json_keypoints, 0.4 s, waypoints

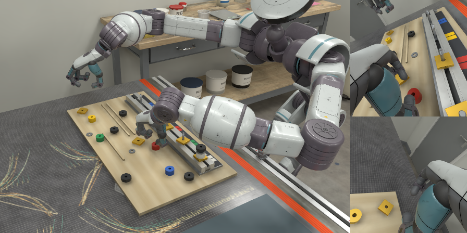R 879 -318 114, 3 -3 -100, 79 -61 4, 26, tips 24 26 133, 25 91 135, 9 55 92. L 784 63 40, -8 -7 -99, -28 96 -4, 22, tips 24 -28 133, 25 -88 136, 9 -54 93. Base. Camera 1296 1041 806, -45 -73 -52, -85 52 1
{"right": {"points": [875.3, -314.4, 234.0, 860.2, -303.5, 113.2, 896.9, -331.7, 115.0], "thumb": [23.8, 26.0, 133.4], "index": [24.7, 90.7, 135.4], "middle": [8.8, 54.6, 92.4]}, "left": {"points": [794.2, 71.3, 159.1, 778.1, 83.4, 38.9, 790.1, 42.8, 40.6], "thumb": [24.0, -28.3, 133.3], "index": [25.4, -87.9, 135.5], "middle": [8.9, -54.3, 92.9]}, "base": [0.0, 0.0, 0.000]}

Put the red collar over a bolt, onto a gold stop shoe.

{"right": {"points": [905.2, -300.6, 155.1, 893.1, -288.9, 34.0, 926.1, -321.5, 36.5], "thumb": [23.9, 25.9, 134.1], "index": [24.7, 90.7, 135.3], "middle": [8.8, 54.6, 92.5]}, "left": {"points": [778.3, 74.5, 157.0, 779.1, 91.4, 36.3, 778.6, 48.9, 37.8], "index": [25.4, -87.8, 135.6], "middle": [8.9, -54.3, 92.8]}, "base": [-0.1, 0.0, 0.000]}
